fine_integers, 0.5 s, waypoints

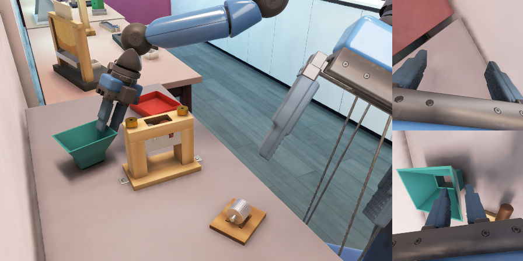R 676 -225 82, 43 20 -88, -78 -40 -48, 26. L 473 339 321, 56 18 -81, 75 -53 40, 94. Base. Camera 631 536 504, -20 -84 -51, -97 24 -1
67556,-22542,8205,-23050,14074,-3749,2641,47271,33911,32109,24762,14416,9057,9400,0,0,0

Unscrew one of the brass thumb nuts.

67034,-22817,9123,-23051,14072,-3744,2631,47250,33872,32109,24791,14322,9126,9400,63,-30,0
